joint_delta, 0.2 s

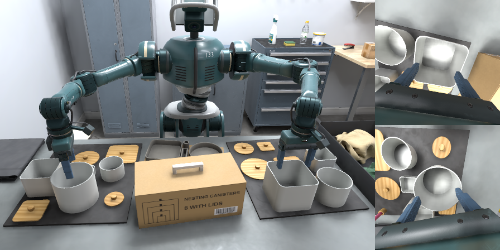R joints 81 49 -69 57 -103 99 -98, 564 -434 158, 0 1 -100, 97 25 0, 86. L joints 97 39 -101 65 -83 87 -151, 581 300 157, 0 0 -100, 6 -100 0, 88. Torso joints 428. Base. Camera 1257 -84 696, -87 4 -49, 4 100 0

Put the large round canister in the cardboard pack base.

R475497495494496473497500 L474495497494491473503500 B500500500
